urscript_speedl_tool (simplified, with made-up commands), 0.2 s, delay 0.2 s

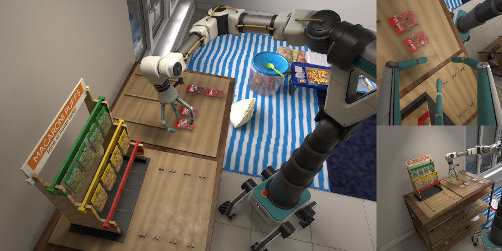R 1 863 693, 34 94 -8, 27 -18 -94, 75, tips 0 -44 199, 38 22 200, -38 21 200. Base. Camera 1020, 3 79 62, 100 -4 0

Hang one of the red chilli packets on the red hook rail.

speedl(in_tool([0.015, -0.140, 0.123, -0.14, 0.24, 0.01]), a=5)
rq_move(145)
set_thumb([0.000, 0.000, 0.000])
set_index([0.000, 0.000, 0.000])
set_middle([0.000, 0.000, 0.000])
set_base([0.000, 0.000, 0.00])
